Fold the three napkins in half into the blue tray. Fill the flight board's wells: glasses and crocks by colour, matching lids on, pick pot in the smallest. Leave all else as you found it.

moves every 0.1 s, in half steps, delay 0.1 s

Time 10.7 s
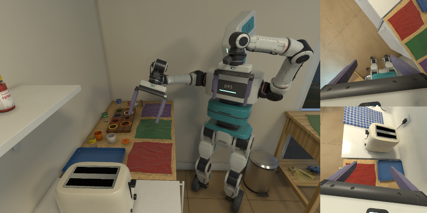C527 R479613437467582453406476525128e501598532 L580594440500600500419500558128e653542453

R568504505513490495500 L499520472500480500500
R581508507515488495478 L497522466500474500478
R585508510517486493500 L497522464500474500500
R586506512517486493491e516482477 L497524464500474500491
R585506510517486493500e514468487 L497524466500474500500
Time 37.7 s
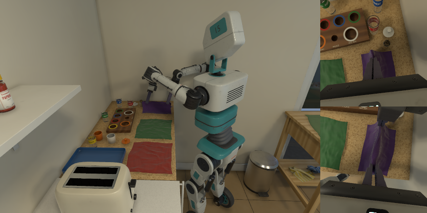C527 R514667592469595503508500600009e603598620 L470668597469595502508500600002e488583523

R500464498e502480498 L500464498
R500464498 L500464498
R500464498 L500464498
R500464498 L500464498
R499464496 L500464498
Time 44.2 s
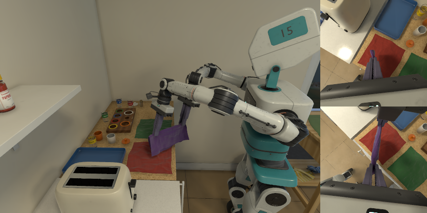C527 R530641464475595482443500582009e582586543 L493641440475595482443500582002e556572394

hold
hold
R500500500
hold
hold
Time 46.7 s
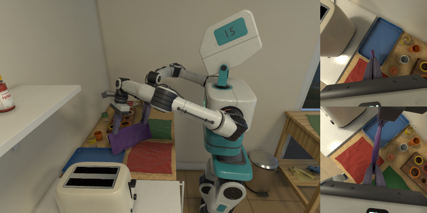C527 R475641472475595481441500581009e525586551 L439641447475595481441500581002e504572402

hold
hold
hold
hold
hold
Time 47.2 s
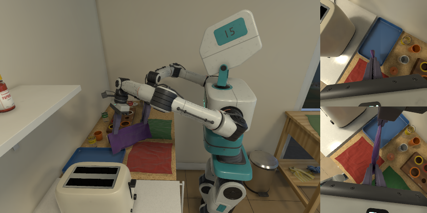C527 R475641472475595481441500581009e525586551 L439641447475595481441500581002e504572402

hold
hold
hold
hold
hold
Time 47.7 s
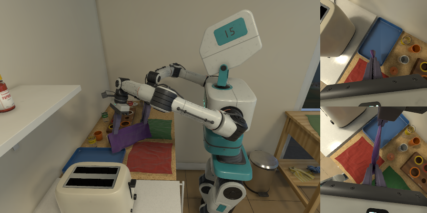C527 R475641472475595481441500581009e525586551 L439641447475595481441500581002e504572402

hold
hold
hold
hold
hold
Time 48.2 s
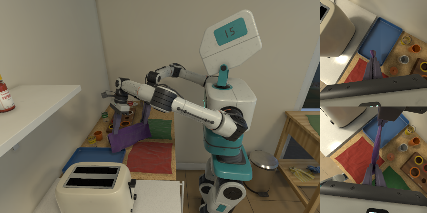C527 R475641472475595481441500581009e525586551 L439641447475595481441500581002e504572402

hold
hold
hold
hold
hold
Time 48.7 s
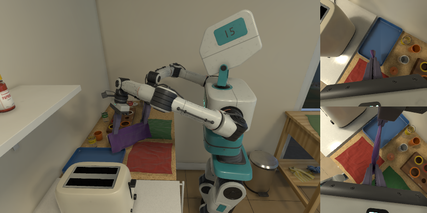C527 R475641472475595481441500581009e525586551 L439641447475595481441500581002e504572402

hold
hold
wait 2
R498500498 L498500498
R492498489496506499500 L489498494498504502500
R485498476494510499500 L478498490497510505500
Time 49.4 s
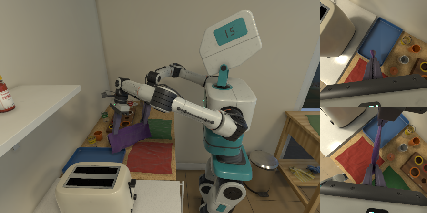C527 R475641472475595481441500581009e525586551 L439641447475595481441500581002e504572402

R477498466490514500500 L469498486497516505500
R472498459487518498500 L460498481497518507500
R469498457485520499500 L456498482498518509500
R467496457485520499500 L457498480496518509500
R468496459485518499500 L458498482495518507500
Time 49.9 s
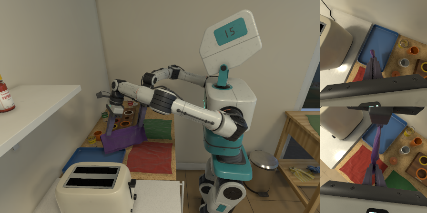C527 R469640462474593476453510588009e522588544 L430640443468593483453500588002e503573400

R467498457485518499500 L458498484495518507500
R465500458484518499500 L458498484498518509500
R465498458484518499500e495504473 L456498482498518511500
R464498460484518499500 L456498482498518509500
R464498460484518499500 L456498484498518509500
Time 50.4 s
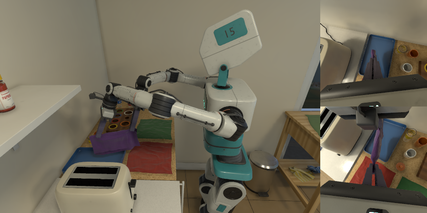C527 R459640451471590467470524592009e520590535 L418639438458590486469500595002e503576397

R464498460484518499500 L457498486498516511500
R464498462484518501500 L458500486500516510500
R463500464484518503500 L460500485500516508500
R463500464484518503500 L459500488500516508500
R463500464484518503500 L459502490498516511500
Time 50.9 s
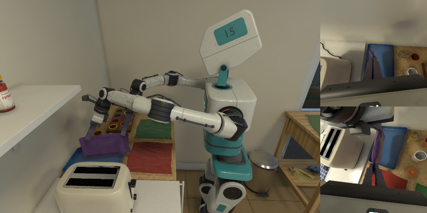C527 R449639440465584460486538591009e518594527 L406639433449586492485500599002e501580394

R461502465482516503500 L461502487498514511500
R462502463483516505500 L458502486500514510500
R461504465483518505500 L459504488500514510500
R461508467485516505500 L458508486500514510500
R461514469487514505500 L460512485500512508500
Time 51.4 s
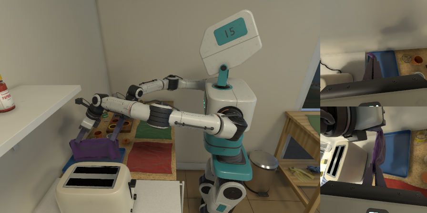C527 R438640430455576453499552586009e518598518 L395640430441581500499500600002e500585393

R471528477492508502500e504512467 L471528489499508504500
R485540487e504516481 L483538495
R493534495 L491536498500500502500
R498526498 L498526498
L500514498
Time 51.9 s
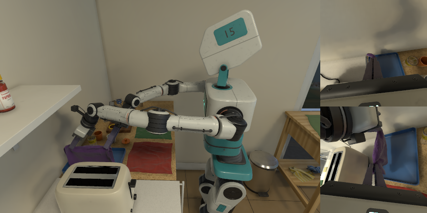C527 R432648425451573452504557582008e518603511 L388648428438579503505500600002e498591394

R502504500
hold
hold
hold
hold
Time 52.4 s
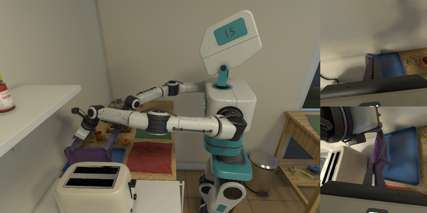C527 R432649425451572452504557582008e518604511 L388650427438579503505500600002e498592394

hold
R502500500
hold
hold
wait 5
R502506500 L500506500
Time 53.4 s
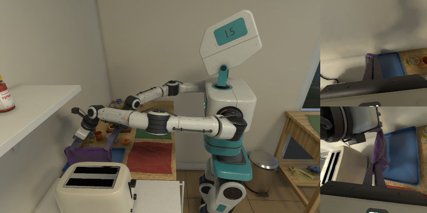C527 R432649425451573452504557582008e518604511 L388649427438579503505500600002e498592394

R502514502 L500514500
R503520504498502500500 L498522502
R503524504 L497524505
R503526506 L497524507
R503524507 L500524508
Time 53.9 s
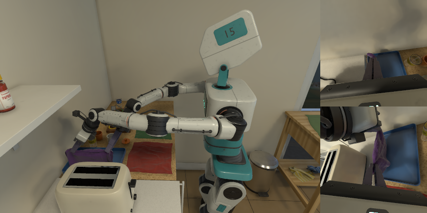C527 R432654426450572452504558581008e518606513 L388654428438579503505500600002e498594394

R503522514 L498524513
R503520518 L499520516
R503518518 L500518518
R504516520 L500516520
R502516520 L498516521
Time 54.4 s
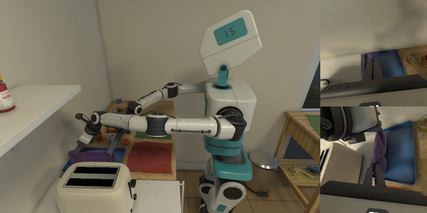C527 R433660430450572452504558581008e517609517 L389660432438579503505500600002e497597396

R502516522 L498516521
R502516522 L498516521
R504516520 L500516518
R504518520 L500516520
R502518520 L498516521
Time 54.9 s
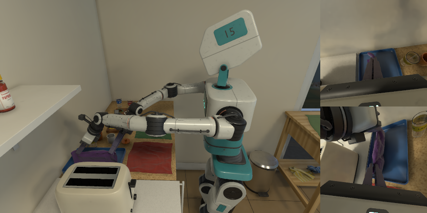C527 R433664436450572452504558581008e517612523 L389664438439579503505500600002e496599401

R502516520 L498516521
R503518518e501502518 L500518520
R504518520 L500518518
R503518518 L498518519
R501520518 L498520519
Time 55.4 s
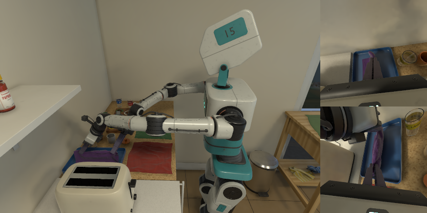C527 R433669441450572452504558581008e518613528 L389669443438579503505500600002e496602406

R501520518 L499520516
R503518518 L499518516
R503518518 L499518516
R503520518 L500520518
R501520518 L498520519
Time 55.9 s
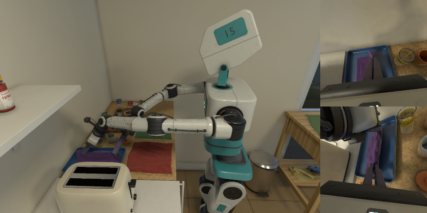C527 R433675446450572452504558581008e518616532 L390675448439579503505500600002e496606411

R501520518 L498518519
R503520518 L499518516
R503516514 L499514515
R502510510 L498510509
L499504504
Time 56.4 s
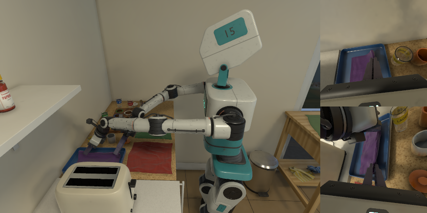C527 R433679450450572452504558581008e519619536 L390679453439579503505500600002e497611418

hold
R502500500 L498500498
hold
hold
R502500500500500500514 L498500498500502500520
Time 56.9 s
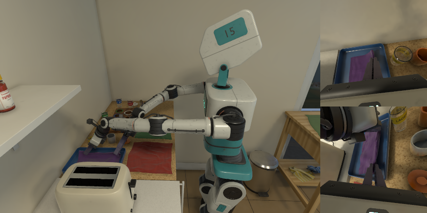C527 R434680451450572452504558582008e519620536 L390680453438579503505500600002e498612419

hold
hold
L500500500
hold
hold
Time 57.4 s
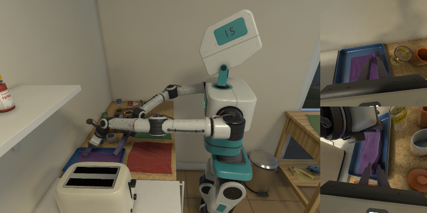C527 R434680451450572452504558581022e519620536 L390680453439579504506500600022e498612419

R500498500 L500498500
R503492506 L504492501
R509484513 L511484502
R511476516 L515476503
R514472518e504476530 L519470504
R516468517 L519466502e496454478
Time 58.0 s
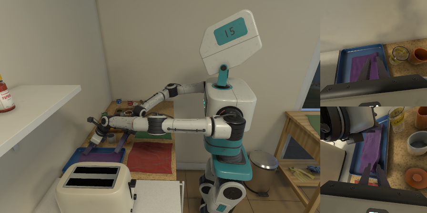C527 R435676453450572452504558581022e520618540 L391676454438579504505500600022e497607415

R515466513 L516464501e500456480
R512464510 L515462501e500468480
R510464508 L514464499e500472482
R510466508 L514464497
R509464506 L511462496
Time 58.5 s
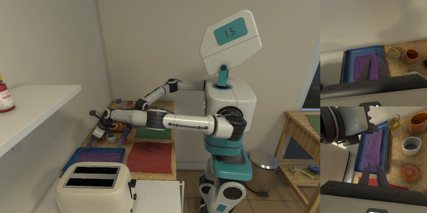C527 R439667457450572452504558582022e521611547 L396666454438579504505500600022e497597408

R509462504 L511462496
R507464505 L509464494
R505472503 L505470495
R502482502 L504480497
R500490500 L502490498
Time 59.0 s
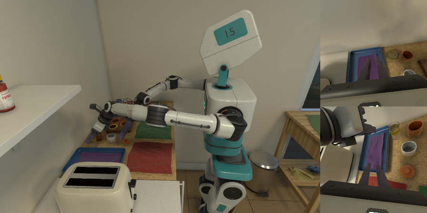C527 R441658458450572452504558582022e522607549 L398657453438579504506500600022e498590404

hold
hold
hold
R518492497506498499503 L515492501499498496503
R535484493509496496506 L533484504499498494506
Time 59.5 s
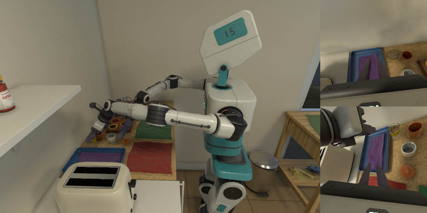C527 R442656458450572452504557582022e522606549 L399655452439579503505500600022e498589403

R553476490513496495500e502462500 L549478503498500492500
R565474487517498495510e500452492 L560478503500500490507
R571478486519498494500e502450489 L566480503500498490500
R573484486519496494504 L570486503498500488504
R575488487519496494500 L570490503498500488500
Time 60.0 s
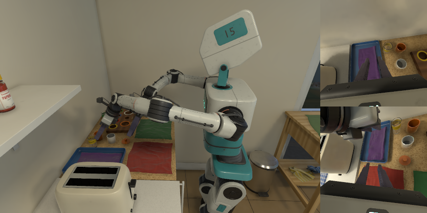C527 R458650455455581462504544590036e522596548 L414650453445584502504500600036e501581398

R575490487519498494503 L570494503500500488503
R573494490521500494500 L574498502500500488500
R575498489521500492504 L574500502500500488503
R575504489519500492500e501466463 L573504500500500488500
R573510490519500494500e500468459 L573510500500500488503e515480481
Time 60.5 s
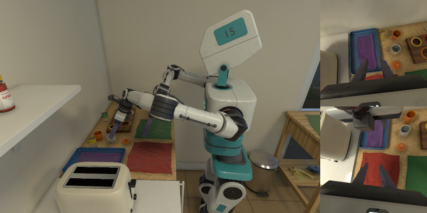C527 R479648452460589478505527596043e522586541 L434648454454589502505500600042e504574391

R574518492521500494500e499476455 L575516498500502490500
R572524494519502494505 L573524498498502490503
R570530493519502494500 L571530496498502490500
R566534493517502495500 L569536497500502490500
R560544494515502495500 L562544496500502492500
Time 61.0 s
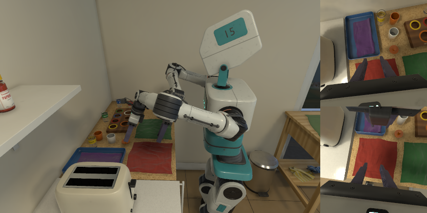C527 R499654449464593495507508599048e522581528 L455654453462592502506501600048e507571385

R550554496513502495500 L551554498498504492500
R528564499507500497500e495520466 L528566499
R508572498504500499503 L508574498
R498576498500500500500 L498576502e482530514
R494572499 L496572501e483530518
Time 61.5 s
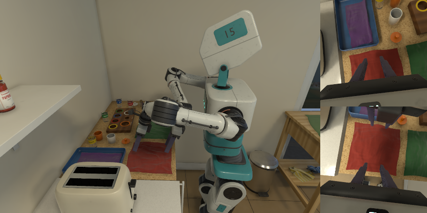C527 R507672449466594504508499600048e520585518 L463672453466594502508501600048e505576385

R494556501 L494556501e486526513
R496538501 L494538501
R498520500 L496520501
R500506500 L500506498
hold
